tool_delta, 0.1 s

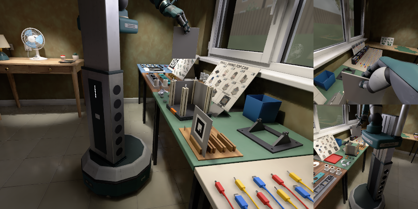R 140 -51 883, 59 81 9, 19 -3 -98, 0, tips 15 39 124, 23 52 126, 7 53 125. Base. Camera 1095, 2 36 93, 100 -5 0

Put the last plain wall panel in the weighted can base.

R502518525501499498500t504514495i498492497m499496498
